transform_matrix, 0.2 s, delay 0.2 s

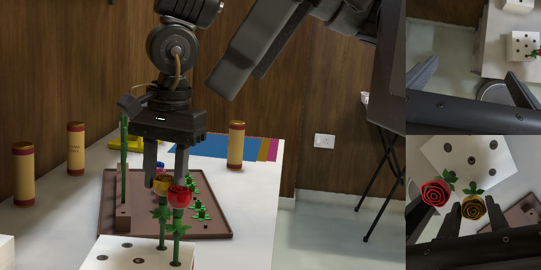R 512 -80 182, 1 -1 -100, 82 -57 1, 39. L 509 312 409, 45 -22 -87, -45 -89 0, 110. Base. Camera 617 683 451, -20 -95 -24, -98 19 6
right matrix: 0.572 0.820 0.007 0.512 0.820 -0.572 -0.012 -0.080 -0.005 0.013 -1.000 0.182; gripper: 0.039
left matrix: 0.776 -0.447 0.445 0.509 -0.388 -0.895 -0.223 0.312 0.498 0.000 -0.867 0.409; gripper: 0.110
base: 0.000 0.000 0.000

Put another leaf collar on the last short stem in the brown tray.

right matrix: 0.572 0.820 0.008 0.512 0.820 -0.572 -0.012 -0.080 -0.005 0.013 -1.000 0.187; gripper: 0.046
left matrix: 0.776 -0.447 0.445 0.509 -0.387 -0.895 -0.223 0.312 0.498 0.000 -0.867 0.409
